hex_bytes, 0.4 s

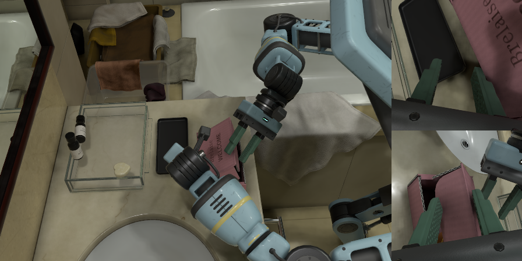R 60 858 680, -57 58 -59, -71 -70 -1, 40. L -64 903 690, -6 76 65, 75 46 -48, 39. Base. Camera 970, -4 75 66, 100 5 0

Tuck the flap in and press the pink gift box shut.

78E77C8A3A867FB9ACA46800800800800800800A38800800800
